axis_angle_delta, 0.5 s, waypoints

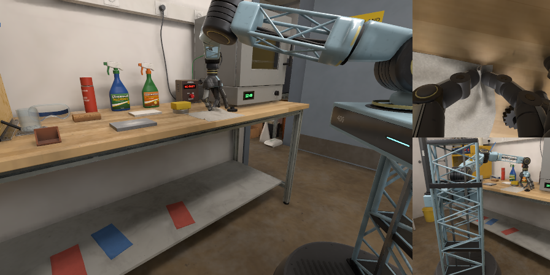R 593 -608 873, 0 0 -100, -61 -80 0, 0, tips 0 -15 175, 30 97 175, 0 9 176, -30 98 175. Camera 494 541 1053, 11 -95 -30, -99 -11 0

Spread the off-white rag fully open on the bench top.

position: 0.0 0.0 -0.5; rotation: -0.57 0.82 0.01 0.3; gripper: 4.7; thumb: 0.0 -2.4 0.2; index: 0.0 2.7 -1.7; middle: 0.0 2.5 0.3; ring: 0.0 2.6 -1.8
